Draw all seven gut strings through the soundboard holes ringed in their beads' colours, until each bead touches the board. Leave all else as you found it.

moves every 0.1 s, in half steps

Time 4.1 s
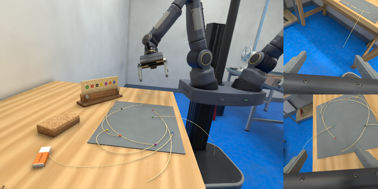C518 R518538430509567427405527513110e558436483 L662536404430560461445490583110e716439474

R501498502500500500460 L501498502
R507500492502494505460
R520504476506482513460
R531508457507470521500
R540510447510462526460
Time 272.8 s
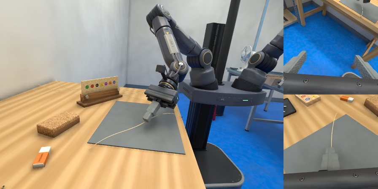C518 R509560370452561437420499561000e519470460 L662536405430560461445490583110e716439474

R524514577503476497500
R517520562503480497500
R513522549502482499500e480514548
R511516534502488499500e479520540
R505508515e489512518
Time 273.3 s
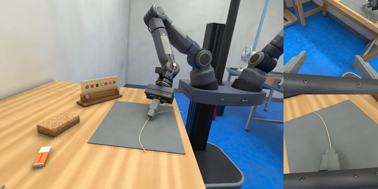C518 R513565386465564432411500545000e516469475 L662536405430560461445490583110e716439474

Re497502503
hold
hold
hold
hold
R500498504
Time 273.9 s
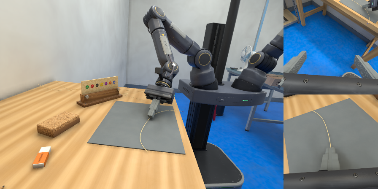C518 R513565386465564432411500545000e515470475 L662536404431561461445490583110e716439474

hold
hold
hold
R501498502500500500515
hold
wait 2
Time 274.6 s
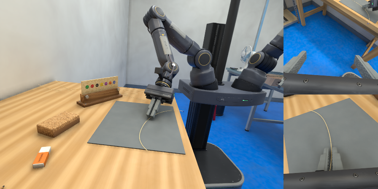C518 R513565386465564432411500545013e515469475 L662536404431560461445490583110e716439474

hold
hold
R501486502
R500464500e514478516
R491448489
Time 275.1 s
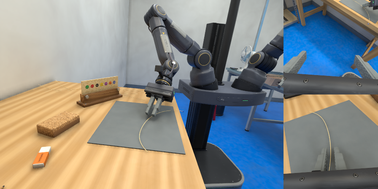C518 R513562386465564432411500545015e517467477 L662536404431561461445490583110e716439474

R475446474
R462446455
R455456448
R457464449
R468472462
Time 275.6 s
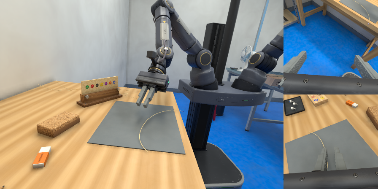C518 R503550374465564432411500545015e525458472 L662536404431561461445490583110e716439474

R479482479
R492490493498500501500
R500496500
hold
hold
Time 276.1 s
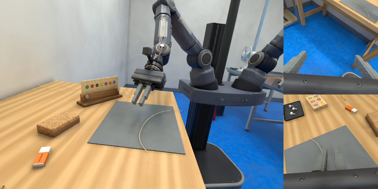C518 R500548371465564431411500545015e526458470 L662536405431560461445490583110e716439474

R503504497508494499500
R506508489514490498500
R510514489516488497500
R507516497512492497500
R500494496506494499500e563474445
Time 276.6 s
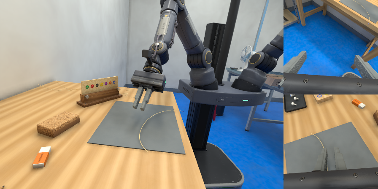C518 R502551368472571436407498538015e535453459 L662536404431561461445490583110e716439474

R495488494503494501500e569476443
R499488487503494501500e563486445
R499500494507494501500
R499498494512492501500
R503500488519486498500
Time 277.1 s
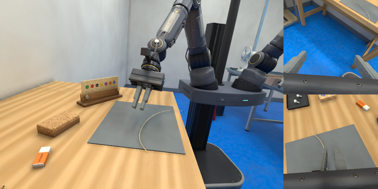C518 R501549366476575438405495531015e550450446 L662536405431561461445490583110e716439474

R505504478525480497500
R505508476528480498500
R505508476528480498500
R505508476527478497500
R505508476527478497500
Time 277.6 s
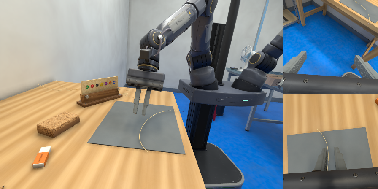C518 R503551359489589456401493510015e559458429 L662536404431560461445490583110e716439474

R505508476527478497500
R506508475525478497500
R505512478525478497500
R506516480525478497500e495572454
R505524482522482499500e496574456
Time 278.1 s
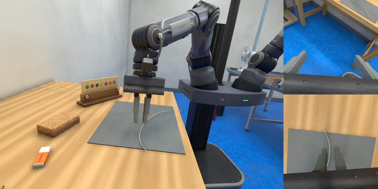C518 R504555352499598479401496488015e558475417 L662536405431560461445490583110e716439474

R506528484517484499500
R504526489514488498500
R501522493510492498500
R503512497506494499500
hold
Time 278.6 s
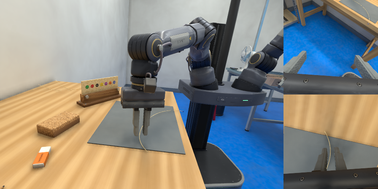C518 R504562349502600491403500477015e555488411 L662536404431561461445490583110e716439474

hold
hold
hold
R499510503500502500500
R500522504500504500500
